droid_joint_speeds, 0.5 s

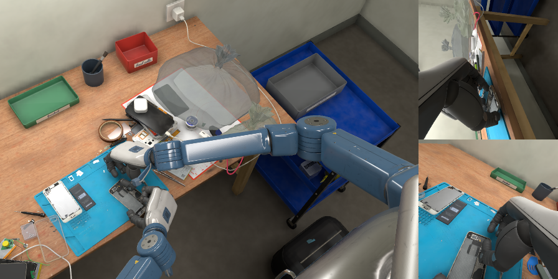R joints 52 16 -78 84 26 -55 69, 754 137 7, -4 27 -96, 98 18 1, 8, tips 24 45 155, 25 88 156, 9 62 106, -14 57 94, -30 55 85. L joints 30 48 -72 118 -7 -42 1, 639 126 19, 73 19 -66, -26 96 -1, 38, tips 19 -24 176, 21 -105 178, 9 -62 94, -14 -59 85, -30 -58 76. Torso joints 419. Camera 178 408 1323, 35 -40 -85, -59 -79 13

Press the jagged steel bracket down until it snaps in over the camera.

[-0.01, 0.00, 0.00, -0.01, 0.00, 0.01, 0.00, 0.94, 0.000, 0.000, 0.000, 0.000, 0.000, 0.000, 0.000, 0.000, 0.000, 0.000, 0.000, 0.000, 0.000, 0.000, 0.000, 0.00, 0.00, 0.00, 0.00, 0.00, 0.00, 0.00, 0.83, 0.000, 0.000, 0.000, 0.000, 0.000, 0.000, 0.000, 0.000, 0.000, 0.000, 0.000, 0.000, 0.000, 0.000, 0.000, 0.000]
